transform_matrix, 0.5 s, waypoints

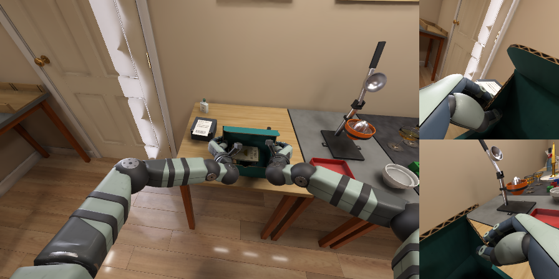R 644 -189 155, 85 32 -42, 36 -93 0, 0, tips 14 35 104, 17 48 105, 3 46 105, -10 53 101. L 660 19 142, 90 -34 -28, -35 -94 -2, 2, tips 13 -31 103, 17 -46 106, 4 -45 105, -10 -40 101. Base. Head 7 45. Camera 132 11 662, 71 9 -70, 12 -99 0
right matrix: 0.396 0.356 0.847 0.644 0.154 -0.934 0.321 -0.189 0.905 0.003 -0.424 0.155; gripper: 0.000; thumb: 0.014 0.035 0.104; index: 0.017 0.048 0.105; middle: 0.003 0.046 0.105; ring: -0.010 0.053 0.101
left matrix: 0.260 -0.354 0.898 0.660 -0.114 -0.935 -0.336 0.019 0.959 -0.015 -0.284 0.142; gripper: 0.002; thumb: 0.013 -0.031 0.103; index: 0.017 -0.046 0.106; middle: 0.004 -0.045 0.105; ring: -0.010 -0.040 0.101
base: 0.000 0.000 0.000
head: 0.122 0.780

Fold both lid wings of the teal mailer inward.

right matrix: 0.402 0.364 0.840 0.632 0.158 -0.932 0.328 -0.194 0.902 0.000 -0.432 0.129; thumb: 0.015 0.046 0.099; index: 0.017 0.040 0.103; middle: 0.004 0.041 0.102
left matrix: 0.169 -0.364 0.916 0.649 -0.075 -0.931 -0.357 0.022 0.983 -0.009 -0.185 0.115; gripper: 0.000; thumb: 0.012 -0.035 0.102; index: 0.016 -0.033 0.101; middle: 0.003 -0.040 0.103
head: 0.124 0.775
